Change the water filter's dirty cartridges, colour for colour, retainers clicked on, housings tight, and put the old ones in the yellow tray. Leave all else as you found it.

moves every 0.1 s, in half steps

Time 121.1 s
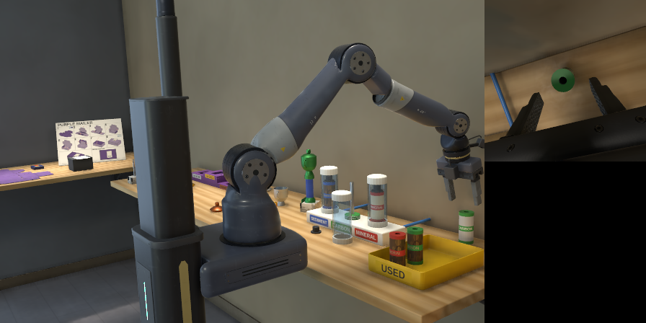C509 R651595604522597514554500416070e569496576

R509546509
R513558511503500499488
R509554509
R504536504
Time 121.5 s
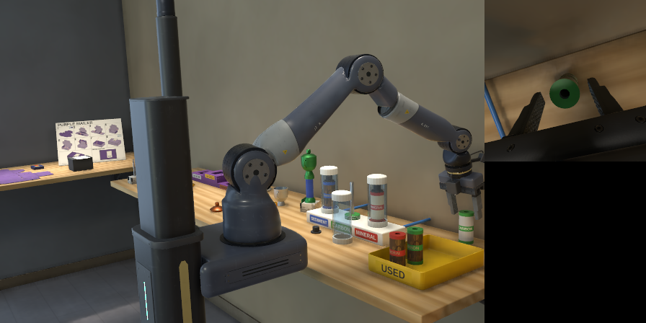C509 R653606607522597515554500416061e574503578

R504514502
R500504500500500500478
hold
hold
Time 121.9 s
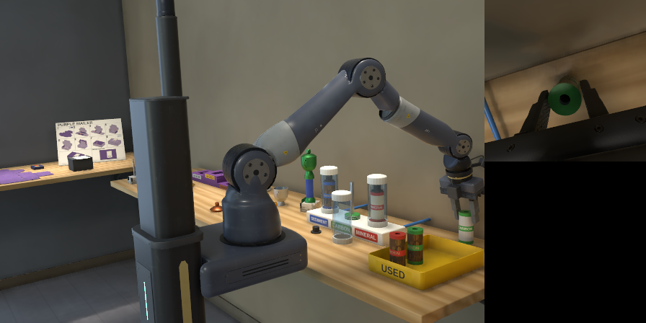C509 R654609607522597515554500416040e575504578

hold
hold
R498498499500500500496
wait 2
R499482497
R498460499
R492430503
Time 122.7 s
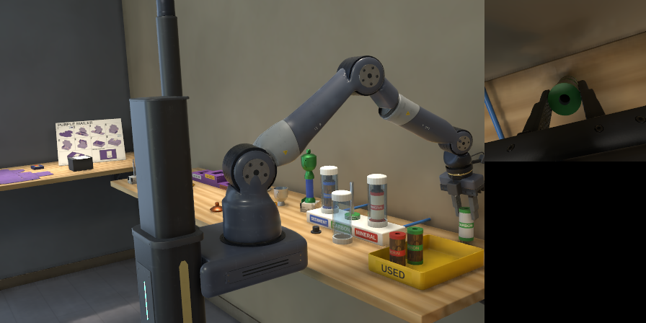C509 R654605607522597515554500416039e573502578

R485408508
R466398519
R447402530
R429410539
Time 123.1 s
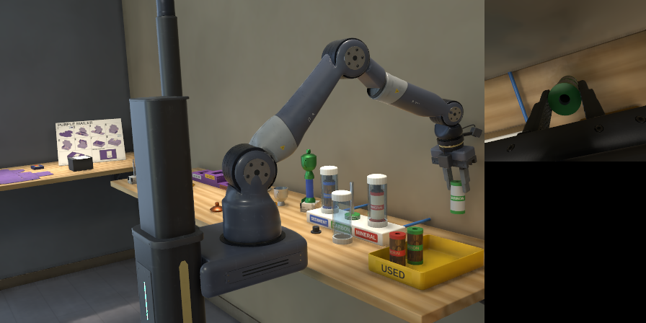C509 R647584611522596514554500416039e563490577

R418422544
R413434548
R411440549
R408442550
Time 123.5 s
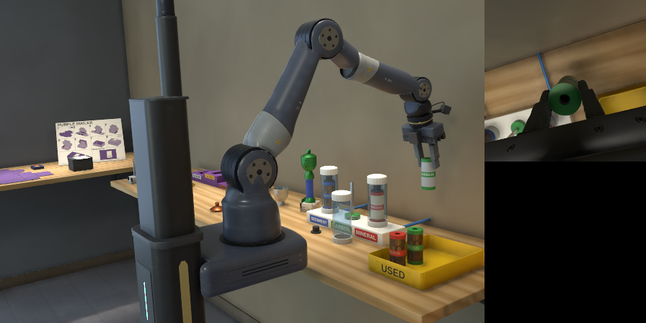C509 R629570621522596514554500416039e547478579

R408444550
R408446550
R407446552
R404450553
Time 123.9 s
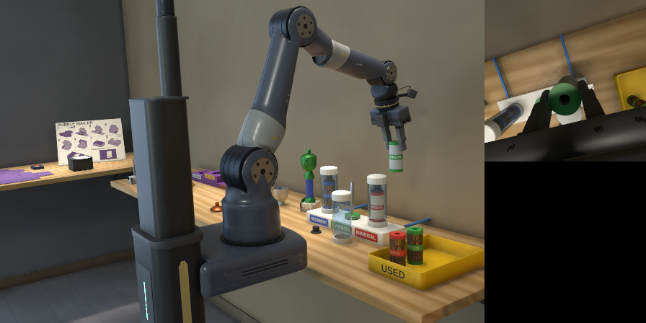C509 R611559631522596514554500416039e531471578

R404460553
R404480553
R407502552
R429536540
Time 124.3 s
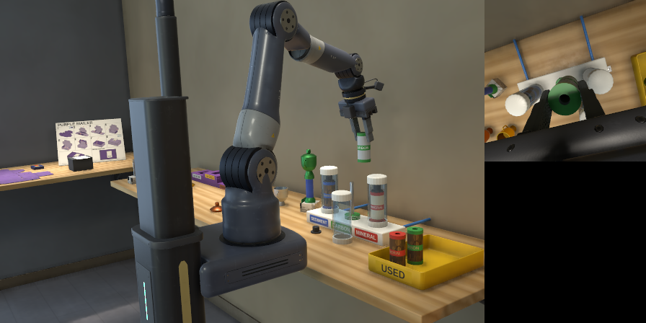C509 R590553642522596514554500416039e521468577

R454562526
R476562513
R491542504
R498520499
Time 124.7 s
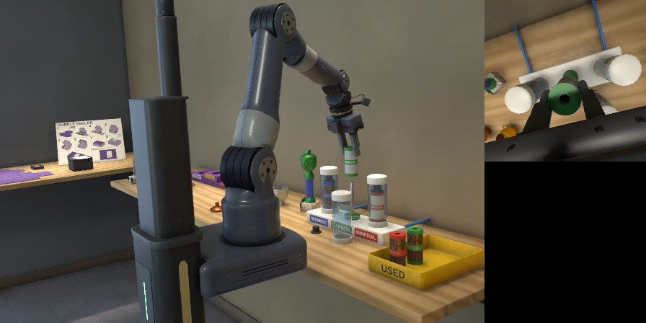C509 R581565647522597514554500416039e521469581

hold
hold
hold
R502510496
R502522496
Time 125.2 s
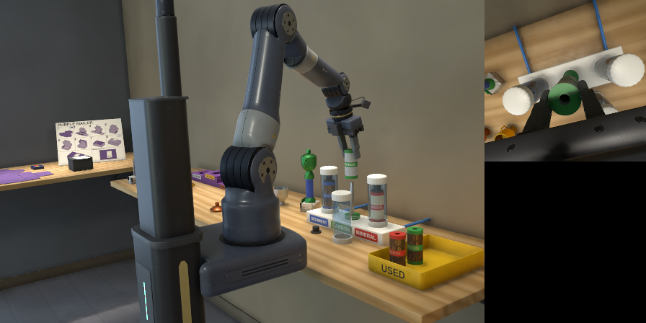C509 R581567647522597514554500416039e522469582

R502530496
R501538498
R499560497
R499578497
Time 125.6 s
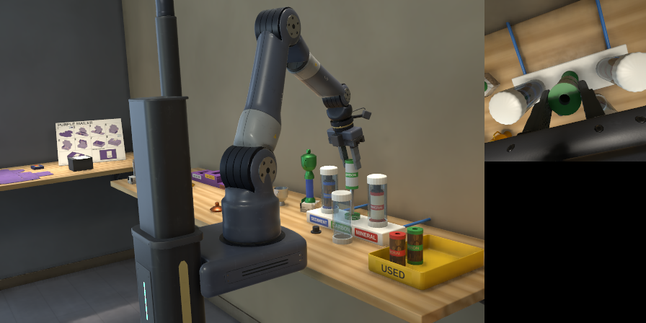C509 R581576647522597514554500416039e525471585

R499584497
R499580497
R499560497
R501536498
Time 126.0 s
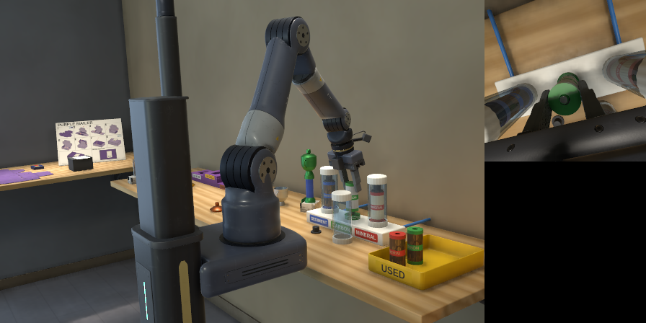C509 R581593647522597514554500416039e531476593

R499516497
hold
hold
hold
R499500497500498500517
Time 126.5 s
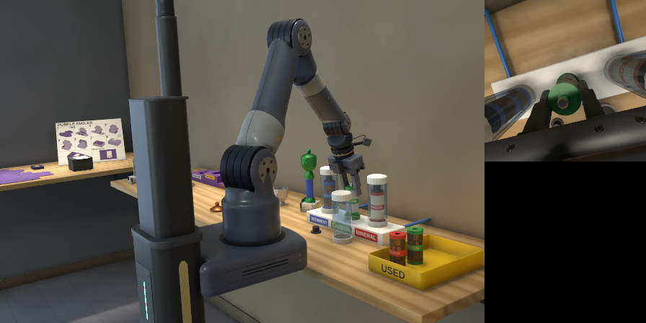C509 R581595647522596514554500416039e532477594

hold
R501498498
R501496498
R501482498
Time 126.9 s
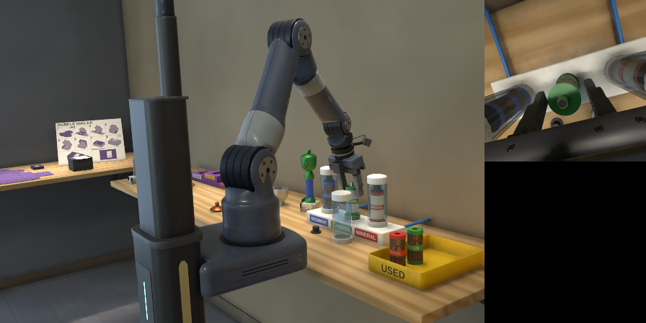C509 R581595647522596515555500417056e532477594

R499462497
R496434498499502502500
R490418497496500503500
R471436499495500506500
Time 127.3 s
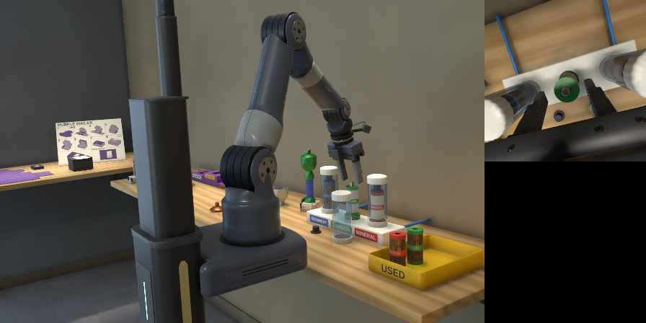C509 R580582647521597513555500416056e527472588

R450472497496500509494
R439504497496500509500
R436526497496500509500
R444536497494500508500
